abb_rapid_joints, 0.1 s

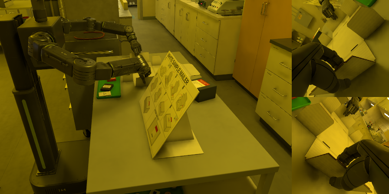R joints 75 50 -86 86 119 -44 -66, 573 -149 45, 21 18 -96, 14 97 21, 22, tips 12 21 105, 20 55 105, 5 56 105, -8 34 56, -17 33 50. L joints 75 56 -85 74 133 -57 -87, 578 260 45, 20 -19 -96, -12 97 -22, 19, tips 13 -23 104, 20 -55 105, 5 -56 105, -8 -34 55, -18 -33 50. Torso joints 694. Base. Camera 404 -1365 621, 12 86 -49, 99 -15 -2
T_ROB_R: MoveAbsJ [75.4,49.9,-85.9,86.3,119.3,-44.1,-66.2], vmax, fine, tool0;
T_ROB_R: g_MoveTo 21.8;
T_ROB_R: Set_thumb [12.4,21.2,104.7];
T_ROB_R: Set_index [19.9,55.3,105.5];
T_ROB_R: Set_middle [4.8,55.8,105.2];
T_ROB_R: Set_ring [-8.3,33.7,55.7];
T_ROB_R: Set_little [-17.5,32.9,49.9];
T_ROB_L: MoveAbsJ [75.5,56.5,-85.5,74.2,133.2,-56.8,-87.0], vmax, fine, tool0;
T_ROB_L: g_MoveTo 19.4;
T_ROB_L: Set_thumb [12.7,-23.3,104.5];
T_ROB_L: Set_index [20.0,-54.6,105.4];
T_ROB_L: Set_middle [5.5,-56.1,105.1];
T_ROB_L: Set_ring [-8.5,-33.8,55.5];
T_ROB_L: Set_little [-17.6,-33.1,50.3];
Set_torso [694.1];
Set_base [0.0,0.0,0.0];

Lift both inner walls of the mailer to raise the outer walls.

T_ROB_R: g_MoveTo 5.0;
T_ROB_R: Set_thumb [14.4,37.2,100.7];
T_ROB_R: Set_index [18.9,47.3,103.5];
T_ROB_R: Set_middle [4.8,47.8,103.2];
T_ROB_R: Set_ring [-8.3,33.7,53.7];
T_ROB_R: Set_little [-17.5,32.9,48.9];
T_ROB_L: g_MoveTo 9.0;
T_ROB_L: Set_thumb [12.7,-25.3,103.5];
T_ROB_L: Set_index [20.0,-52.6,104.4];
T_ROB_L: Set_middle [5.5,-54.1,104.1];
T_ROB_L: Set_ring [-7.5,-33.8,55.5];
T_ROB_L: Set_little [-17.6,-33.1,49.3];
Set_base [0.1,0.0,0.0];
